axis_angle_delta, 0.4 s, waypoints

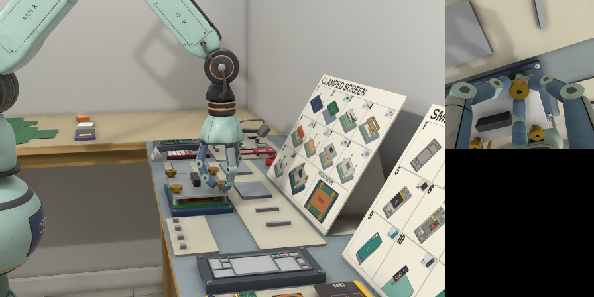R 463 -73 60, 0 -1 -100, -75 -66 0, 27, tips 0 -22 146, 18 11 146, -19 10 146. Base. Camera 250 -1191 410, 18 95 -24, 98 -19 -1

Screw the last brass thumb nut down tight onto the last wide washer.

position: 0.0 0.0 0.0; rotation: 0.00 0.00 1.00 55.3; gripper: 3.0; thumb: 0.0 -0.2 0.1; index: 0.2 0.1 0.1; middle: -0.1 0.1 0.1
base: 0.0 0.0 0.0
